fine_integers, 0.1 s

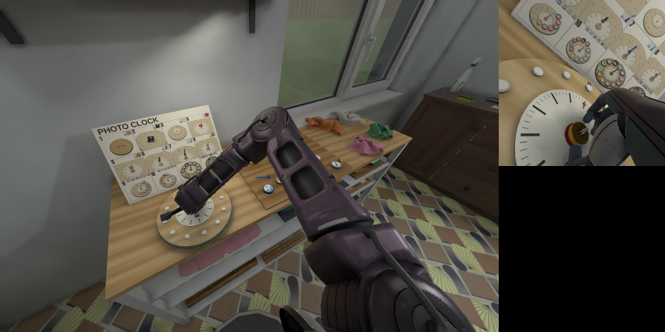R 521 -44 36, 2 -1 -100, 99 -12 2, 20, tips 14 17 90, 14 62 91, 5 36 60, -9 34 52, -18 33 47. Base. Camera 124 -43 556, 64 -37 -67, -50 -87 0
52081,-4361,3588,23312,20689,146,2008,1378,1651,9021,1399,6200,9138,520,3636,5982,-856,3416,5160,-1811,3297,4709,0,0,0

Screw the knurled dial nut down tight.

52270,-4513,3530,17834,25550,413,1950,1379,1730,8991,1416,6195,9121,520,3687,6161,-779,3346,5417,-1811,3297,5009,5,-7,-1
